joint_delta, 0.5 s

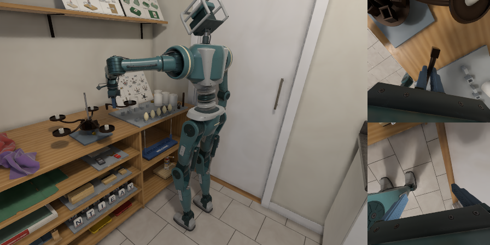R joints 1 26 -84 34 -155 9 60, 83 -328 482, 0 0 -100, 0 -100 0, 110. L joints 85 63 -105 90 -92 71 -103, 469 383 951, 0 -1 -100, 77 -64 1, 10. Torso joints 501. Base. Camera -727 1040 1421, 60 -69 -41, -74 -67 5

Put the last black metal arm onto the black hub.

R498505504509496505501500 L503624509470521514584490 T499 B500500500
